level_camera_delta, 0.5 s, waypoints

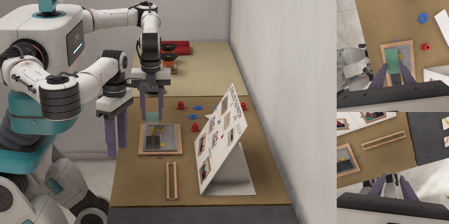R -153 711 1433, 0 100 0, -41 0 -91, 51. L -63 748 1752, 0 100 0, 100 0 1, 45. Base. Camera 822, 0 39 92, 100 1 0

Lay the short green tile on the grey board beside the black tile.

R500500500500502500500 L502532497500500500490 B500500500
